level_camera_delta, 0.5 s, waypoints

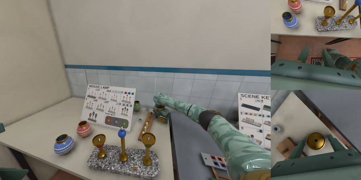R 207 465 592, 21 96 17, 66 -1 -75, 80. L -289 300 139, 23 86 45, 89 0 -45, 45. Base. Head -36 20. Camera 481, 0 34 94, 100 0 0

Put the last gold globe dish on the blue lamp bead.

R500499500500500500467 L500500500 B500500500 E500500
